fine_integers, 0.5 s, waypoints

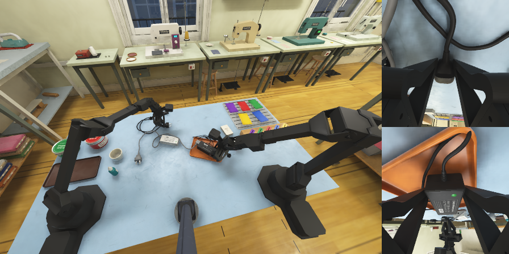R 269 -171 28, 32 41 -85, -77 63 2, 48. L 511 108 22, -5 -27 -96, 100 0 -5, 24. Camera -83 -9 665, 65 -7 -76, -11 -99 0
26876,-17111,2779,-11212,23840,3404,4751,51058,10843,2230,20866,21031,-3409,2384

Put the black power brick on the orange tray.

26878,-17109,2775,-11216,23847,3399,6599,51146,10723,2228,20767,21108,-3393,6384
